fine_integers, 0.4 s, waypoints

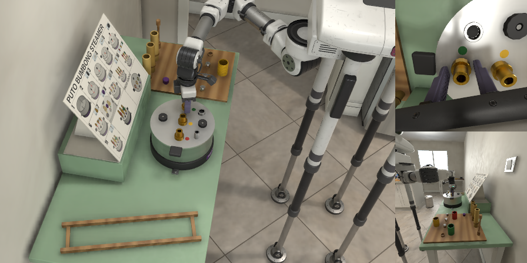R 603 110 146, -1 0 -100, -30 95 0, 41. Base. Camera 437 1314 1481, 6 -63 -77, -99 -16 5
60317,11043,14602,4816,-30985,12,4104,0,0,0

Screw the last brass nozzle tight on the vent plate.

60331,11044,14596,13319,-28417,-59,104,4,72,-1
